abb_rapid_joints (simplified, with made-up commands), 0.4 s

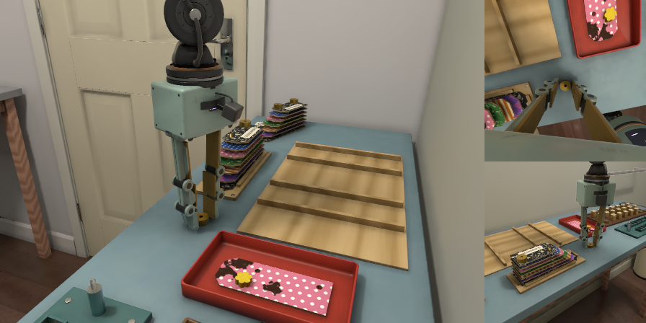R joints -32 32 127 0 21 -127, 532 308 941, 0 0 -100, -36 -93 0, 38. Torso joints 145. Camera 808 -215 1302, -32 86 -41, 94 35 1
MoveAbsJ [-31.6,31.7,127.4,-0.2,21.1,-126.9], v10, fine, tool0;
g_MoveTo 37.9;
Set_torso [144.8];

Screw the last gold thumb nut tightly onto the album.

g_MoveTo 22.8;
